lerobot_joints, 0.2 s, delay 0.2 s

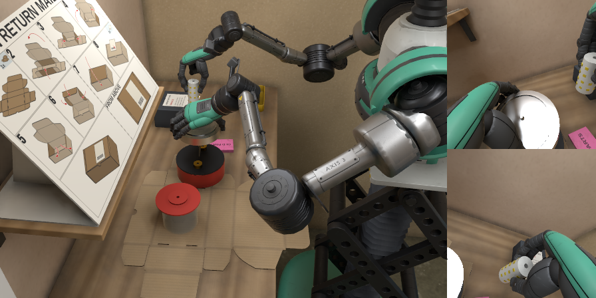R joints 39 24 -28 105 18 -93 43, 558 -155 204, 2 9 -100, 98 -20 1, 23, tips 14 26 124, 25 64 126, 6 64 125, -10 43 56, -22 42 51. L joints 57 29 -70 109 22 -78 93, 507 -18 163, 13 -34 -93, -97 -24 -5, 96, tips 15 18 119, 21 -111 121, 4 -110 124, -13 -105 121, -28 -104 103. Torso joints 318. Base. Camera 238 883 839, 17 -76 -62, -98 -22 0
{"right_j1.pos": 39.3, "right_j2.pos": 23.6, "right_j3.pos": -27.6, "right_j4.pos": 104.6, "right_j5.pos": 17.7, "right_j6.pos": -93.0, "right_j7.pos": 42.7, "right_grip.pos": 24, "right_thumb_x.pos": 14.1, "right_thumb_y.pos": 25.8, "right_thumb_z.pos": 124.4, "right_index_x.pos": 24.7, "right_index_y.pos": 63.7, "right_index_z.pos": 125.6, "right_middle_x.pos": 6.1, "right_middle_y.pos": 64.0, "right_middle_z.pos": 125.0, "right_ring_x.pos": -10.1, "right_ring_y.pos": 42.7, "right_ring_z.pos": 55.9, "right_little_x.pos": -22.0, "right_little_y.pos": 41.7, "right_little_z.pos": 50.7, "left_j1.pos": 57.3, "left_j2.pos": 28.9, "left_j3.pos": -70.0, "left_j4.pos": 108.7, "left_j5.pos": 22.0, "left_j6.pos": -78.0, "left_j7.pos": 93.2, "left_grip.pos": 100, "left_thumb_x.pos": 14.9, "left_thumb_y.pos": 18.3, "left_thumb_z.pos": 119.0, "left_index_x.pos": 21.2, "left_index_y.pos": -110.7, "left_index_z.pos": 121.1, "left_middle_x.pos": 3.8, "left_middle_y.pos": -109.7, "left_middle_z.pos": 123.9, "left_ring_x.pos": -12.5, "left_ring_y.pos": -104.9, "left_ring_z.pos": 121.4, "left_little_x.pos": -28.4, "left_little_y.pos": -103.5, "left_little_z.pos": 102.7, "t1.pos": 318.5, "forward.pos": 0.0, "left.pos": 0.0, "turn_left.pos": 0.0}

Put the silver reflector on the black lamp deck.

{"right_j1.pos": 39.4, "right_j2.pos": 23.6, "right_j3.pos": -27.6, "right_j4.pos": 104.7, "right_j5.pos": 17.7, "right_j6.pos": -93.2, "right_j7.pos": 42.7, "right_grip.pos": 9, "right_thumb_x.pos": 16.6, "right_thumb_y.pos": 40.5, "right_thumb_z.pos": 120.5, "right_index_x.pos": 22.7, "right_index_y.pos": 53.3, "right_index_z.pos": 122.5, "right_middle_x.pos": 5.9, "right_middle_y.pos": 58.9, "right_middle_z.pos": 122.8, "right_ring_x.pos": -10.6, "right_ring_y.pos": 42.2, "right_ring_z.pos": 56.4, "right_little_x.pos": -21.4, "right_little_y.pos": 42.1, "right_little_z.pos": 51.3, "left_j1.pos": 53.4, "left_j2.pos": 28.7, "left_j3.pos": -74.1, "left_j4.pos": 104.0, "left_j5.pos": 16.4, "left_j6.pos": -71.1, "left_j7.pos": 96.0, "left_grip.pos": 100, "left_thumb_x.pos": 14.2, "left_thumb_y.pos": 9.8, "left_thumb_z.pos": 121.5, "left_index_x.pos": 21.2, "left_index_y.pos": -101.6, "left_index_z.pos": 123.9, "left_middle_x.pos": 3.9, "left_middle_y.pos": -104.1, "left_middle_z.pos": 124.2, "left_ring_x.pos": -12.1, "left_ring_y.pos": -103.8, "left_ring_z.pos": 122.0, "left_little_x.pos": -28.4, "left_little_y.pos": -102.9, "left_little_z.pos": 103.4, "t1.pos": 318.0, "forward.pos": 0.0, "left.pos": 0.0, "turn_left.pos": 0.0}
